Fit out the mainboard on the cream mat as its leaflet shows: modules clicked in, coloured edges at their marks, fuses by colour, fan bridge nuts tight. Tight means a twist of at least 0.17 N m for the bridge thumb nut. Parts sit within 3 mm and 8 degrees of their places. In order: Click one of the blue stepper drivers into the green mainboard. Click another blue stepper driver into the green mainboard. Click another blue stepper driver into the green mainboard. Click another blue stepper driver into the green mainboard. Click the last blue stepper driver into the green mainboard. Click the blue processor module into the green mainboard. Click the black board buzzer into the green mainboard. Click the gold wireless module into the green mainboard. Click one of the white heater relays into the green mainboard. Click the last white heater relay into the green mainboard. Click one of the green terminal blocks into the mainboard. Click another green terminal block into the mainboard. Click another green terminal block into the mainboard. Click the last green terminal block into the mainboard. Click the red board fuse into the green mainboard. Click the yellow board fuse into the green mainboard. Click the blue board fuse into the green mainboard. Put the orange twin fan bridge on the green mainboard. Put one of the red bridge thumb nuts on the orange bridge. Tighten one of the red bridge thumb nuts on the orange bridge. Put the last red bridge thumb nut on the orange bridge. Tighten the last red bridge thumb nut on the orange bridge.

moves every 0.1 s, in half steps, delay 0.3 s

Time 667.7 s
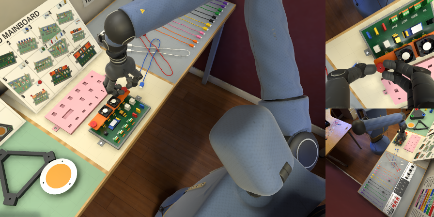C559 R468703396501600499407501463013t500481659i515517661m485516661e569593429

R498496497500590500500e499506503
R498496497500574500500e504476483
R499496498501548502500e507466477
R499496498501522502500
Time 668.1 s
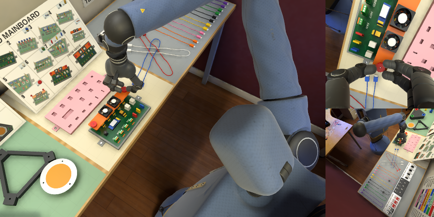C559 R468703396501600499405501533013t500481659i515516661m485516661e568596432

R501498497500492500500e498512508
hold
hold
R501498497500500500500
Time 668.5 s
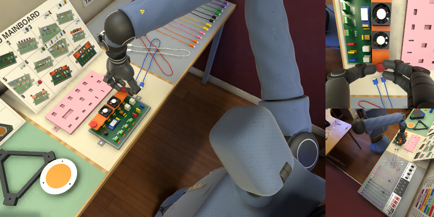C559 R468703396501600499418501558012t500481659i515515661m485517661e569592429

hold
R501498497500502500500
R501498497500510500500i500490493m500487492e503484489
R501498497500518500500e504472481
R501498497500522500500
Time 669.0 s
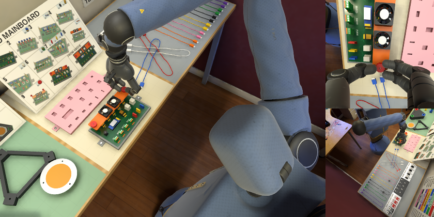C559 R468703396501600499416502554012t500481659i515515660m485517661e569593430

R499498498500522500500
R499498498500518500500e499524517
R499498498501514502500e494548532
R497498499501510502500e486586553
